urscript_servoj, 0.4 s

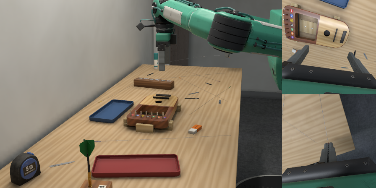R joints 116 109 -103 137 -92 99 43, 323 -483 93, 12 -3 -99, -25 -97 0, 1. L joints 108 50 -93 105 104 -98 55, 556 257 189, 0 0 -100, 0 -100 0, 110. Torso joints 504. Base. Camera 339 1514 462, 23 -93 -29, -97 -23 -2
servoj([2.0186, 1.8991, -1.7974, 2.3910, -1.6113, 1.7192, 0.7516]) # right
rq_move(254) # right
servoj([1.8839, 0.8814, -1.6238, 1.8282, 1.8125, -1.7021, 0.9580]) # left
rq_move(0) # left
set_torso([0.504])
set_base([0.000, 0.000, 0.0000])

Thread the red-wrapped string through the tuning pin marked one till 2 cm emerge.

servoj([2.1105, 1.8530, -1.6821, 2.4486, -1.5686, 1.6892, 0.7034]) # right
rq_move(255) # right
servoj([1.8835, 0.8806, -1.6241, 1.8266, 1.8122, -1.7020, 0.9571]) # left
